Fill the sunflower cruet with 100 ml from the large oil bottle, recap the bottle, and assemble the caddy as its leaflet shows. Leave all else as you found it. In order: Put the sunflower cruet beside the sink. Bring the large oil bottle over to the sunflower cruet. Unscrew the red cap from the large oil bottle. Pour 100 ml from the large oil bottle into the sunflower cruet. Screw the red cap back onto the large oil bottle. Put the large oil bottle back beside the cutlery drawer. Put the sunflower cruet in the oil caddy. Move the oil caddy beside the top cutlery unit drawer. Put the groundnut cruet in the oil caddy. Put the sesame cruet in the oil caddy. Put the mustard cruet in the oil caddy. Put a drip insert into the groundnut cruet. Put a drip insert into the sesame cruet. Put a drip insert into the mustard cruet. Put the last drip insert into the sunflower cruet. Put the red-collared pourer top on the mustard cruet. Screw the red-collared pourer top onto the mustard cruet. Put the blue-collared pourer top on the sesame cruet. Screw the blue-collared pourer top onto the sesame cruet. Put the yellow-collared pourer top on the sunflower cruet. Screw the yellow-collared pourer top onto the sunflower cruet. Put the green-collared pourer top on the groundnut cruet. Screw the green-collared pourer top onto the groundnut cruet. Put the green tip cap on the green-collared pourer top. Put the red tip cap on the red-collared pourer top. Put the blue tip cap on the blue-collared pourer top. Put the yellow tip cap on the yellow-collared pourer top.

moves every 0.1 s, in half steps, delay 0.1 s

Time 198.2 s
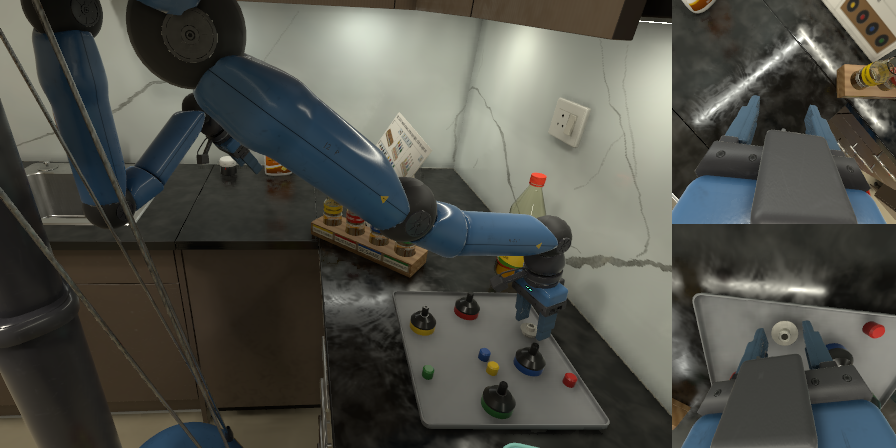C529 R609649415517598505531499405051e526569389 L442610532544579542569500428066e384600444

R500498500
hold
hold
hold
hold
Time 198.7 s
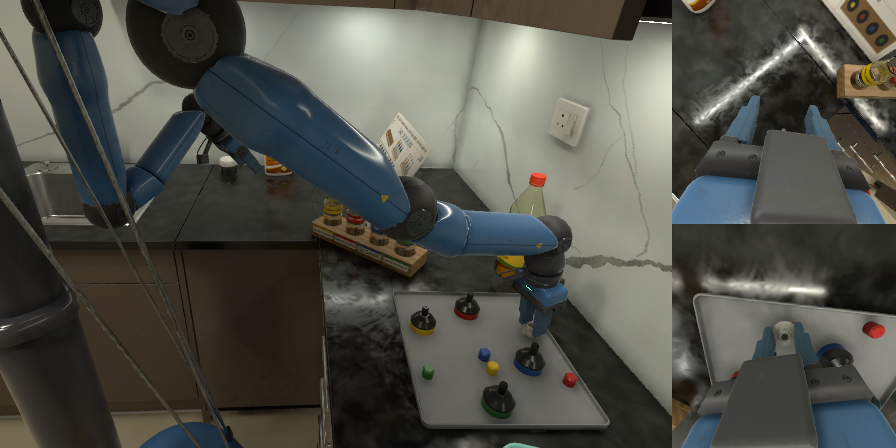C529 R609649415517598505531499405018e526568389 L442610532544579542569500428066e384600444

hold
hold
R500500500500500500496
hold
hold
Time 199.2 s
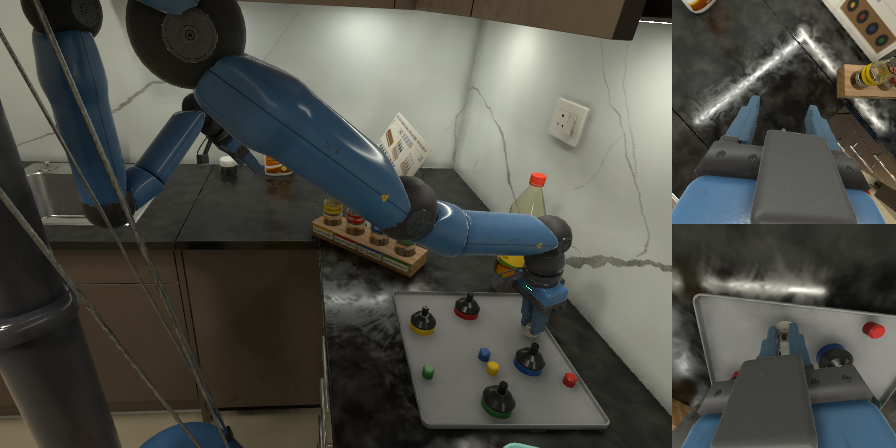C529 R609649416517598505531499405017e526568389 L442610532544579542569500428066e384600444

hold
hold
hold
hold
R498472501
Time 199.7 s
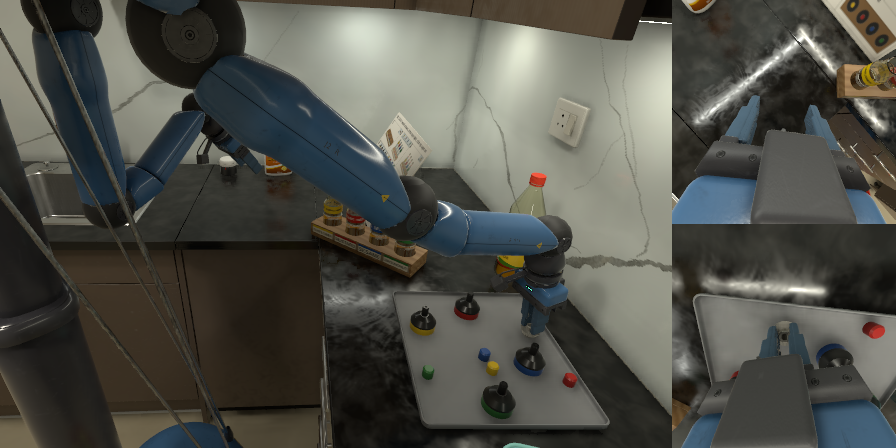C529 R609649416517598505531499405017e526568389 L442610532544579542569500428066e384600444

R492442507
R474432523
R456432540500498500500
R442444555
R433458564
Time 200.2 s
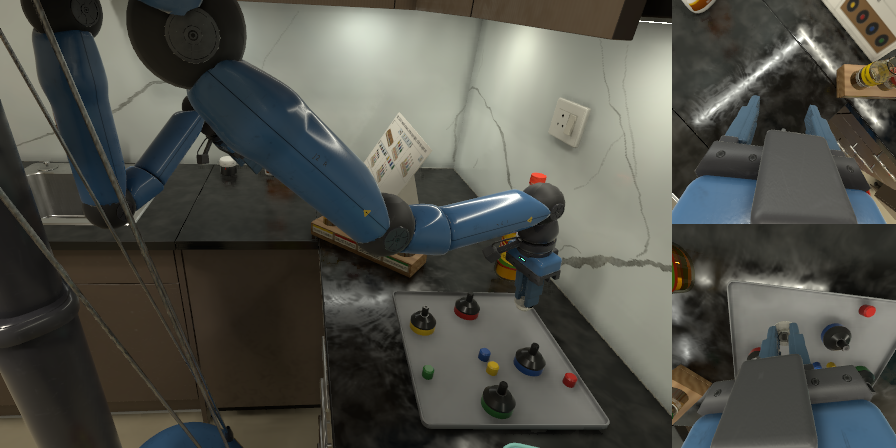C529 R602633422518598505532500405017e518576389 L442610532544579542569500428066e385600444

R427466568501498502500
R428468570
R428470570
R426470568499498503500
R427468568
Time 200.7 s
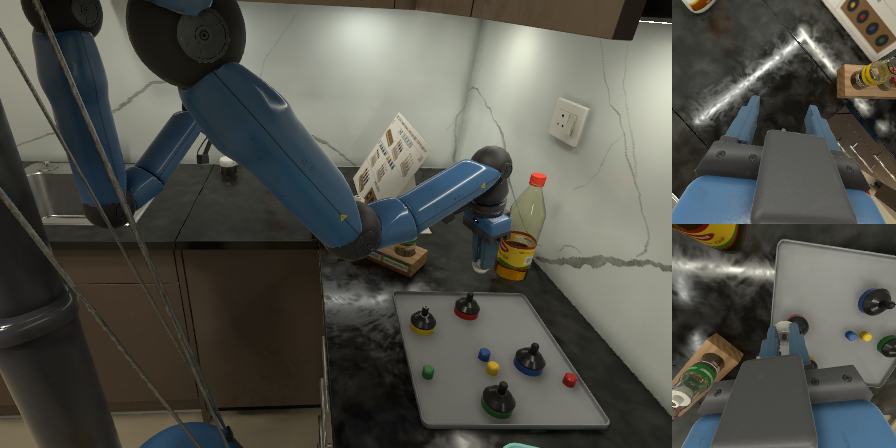C529 R582624441517598506533500406017e507582395 L442610532544579542569500428066e384600444

R427468568500498500500
R427470568
R427470568500496500500
R429468567
R429468567501498502500
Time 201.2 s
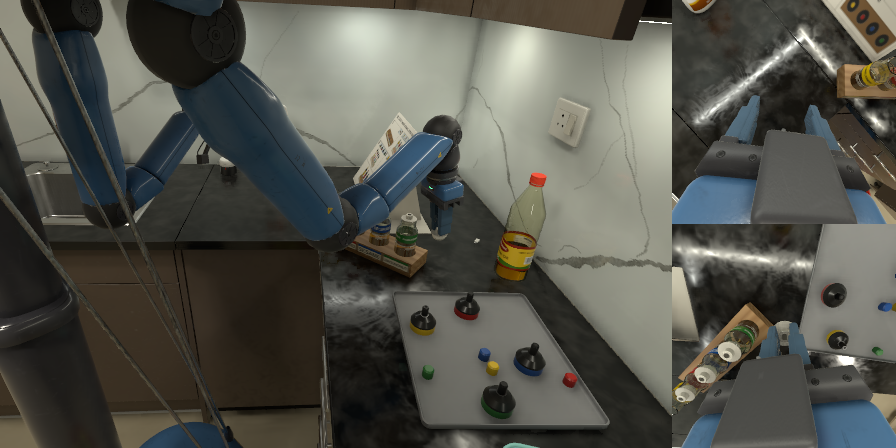C529 R562615460517598506535499406017e498584403 L442610532544579542569500428066e384600444

R430468569501498502500
R430468569
R429468567500498500500
R429468567
R427470566501498502500
